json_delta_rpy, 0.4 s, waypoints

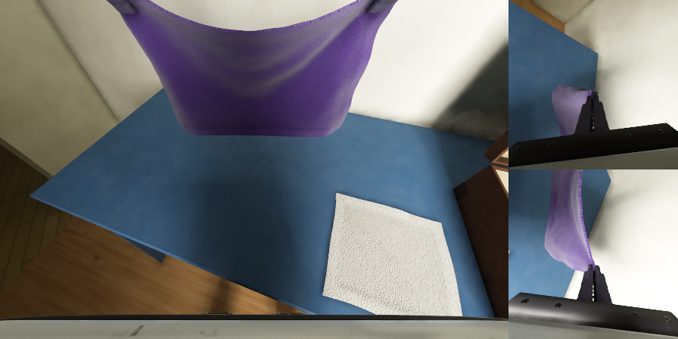R 533 -192 408, 75 1 -66, 66 1 75, 3. L 532 201 407, 75 0 -66, 66 1 75, 3. Base. Head 0 52. Camera 146 0 479, 62 0 -78, 0 -100 0

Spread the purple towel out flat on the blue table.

{"right": {"position": {"x": 0.2, "y": -0.1, "z": -0.3}, "rotation": {"roll": 0.0, "pitch": -0.1, "yaw": 0.1}, "grip": 0.00}, "left": {"position": {"x": -0.1, "y": -0.3, "z": 0.1}, "rotation": {"roll": 0.0, "pitch": 0.0, "yaw": 0.1}, "grip": 0.00}, "base": {"forward": -5.5, "left": -0.6, "turn_left": 14.2}}
